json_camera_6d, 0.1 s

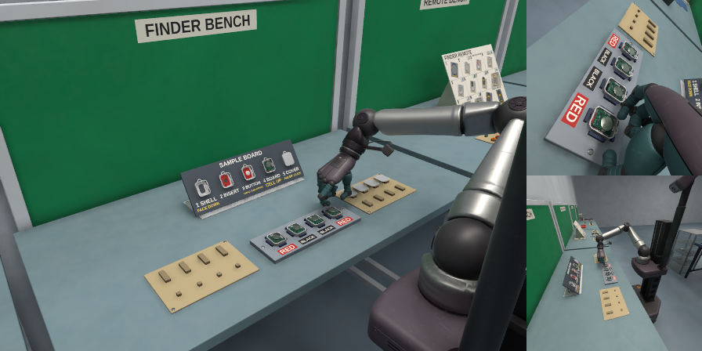R 198 78 1139, 1 89 46, -82 27 -50, 26, tips 15 18 107, 16 75 107, 6 44 74, -10 40 66, -22 39 59. Base. Camera 625, -1 -89 -46
{"arm": {"position": [0.198, 0.078, 1.139], "rotation": [0.569, 0.369, -0.735, -0.822, 0.269, -0.502], "gripper": 0.026, "thumb": [0.015, 0.018, 0.107], "index": [0.016, 0.075, 0.107], "middle": [0.006, 0.044, 0.074], "ring": [-0.010, 0.040, 0.066], "little": [-0.022, 0.039, 0.059]}, "base": [0.000, 0.000, 0.000]}

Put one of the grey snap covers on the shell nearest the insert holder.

{"arm": {"position": [0.232, 0.047, 1.186], "rotation": [0.584, 0.363, -0.726, -0.812, 0.275, -0.515], "gripper": 0.028, "thumb": [0.016, 0.017, 0.107], "index": [0.016, 0.077, 0.107], "middle": [0.006, 0.044, 0.073], "ring": [-0.010, 0.040, 0.066], "little": [-0.021, 0.039, 0.059]}, "base": [0.000, 0.000, 0.000]}
